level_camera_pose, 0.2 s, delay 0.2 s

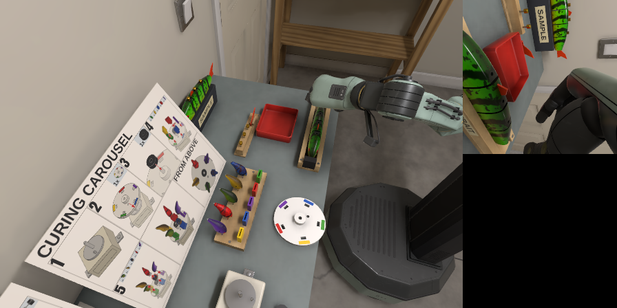R 237 563 602, 19 68 70, -95 -6 31, 20, tips 19 29 149, 20 83 150, 8 52 89, -13 48 79. Base. Camera 669, -5 80 59, 100 6 0
R559641400519568570405494531020t500500500i500500500m500500500r500500500 B500500500

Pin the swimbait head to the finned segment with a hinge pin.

R559640400519568570405494531020r500500499
